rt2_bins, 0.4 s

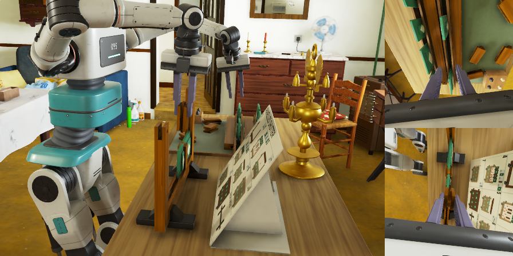R 456 -236 262, -6 10 -99, 100 1 -6, 25. L 532 363 194, 10 30 -95, -98 -16 -16, 36. Base. Camera 725 -1309 546, -21 93 -29, 97 23 3

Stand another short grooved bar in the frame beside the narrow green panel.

0 121 106 75 111 116 142 254 134 195 96 162 161 127 184 128 128 128
